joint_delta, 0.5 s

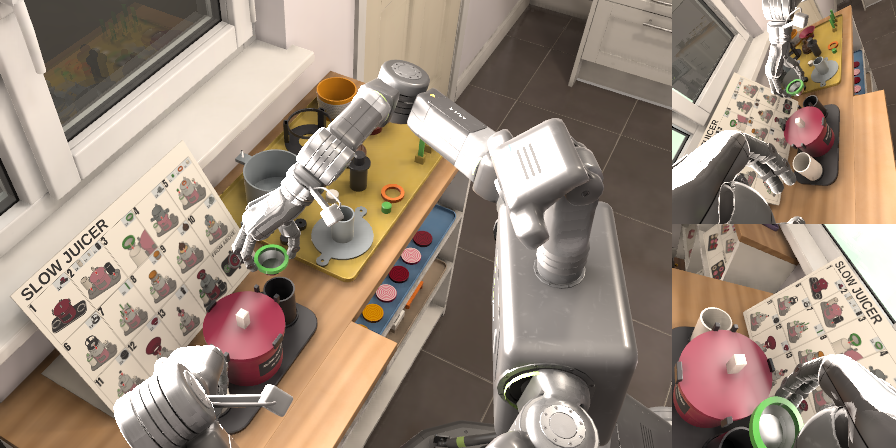R joints 101 46 -76 119 73 -79 49, 473 -114 994, 0 0 -100, 91 41 0, 52, tips 15 12 124, 24 79 125, 6 79 125, -10 42 56, -22 42 51. L joints 102 49 -48 81 114 -107 -32, 462 261 1153, 0 0 -100, -20 98 0, 30, tips 15 -25 124, 24 -69 125, 6 -69 125, -10 -40 66, -21 -39 60. Torso joints 221. Base. Camera 261 667 1957, 8 -67 -74, -99 -13 0

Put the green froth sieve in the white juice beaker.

R538252460315445465612485t502515498i499493499m500492498r500500500l501499501 L502500501500501499502501t500500500i500500500m501500500r500500501l500500500 T499 B500500500
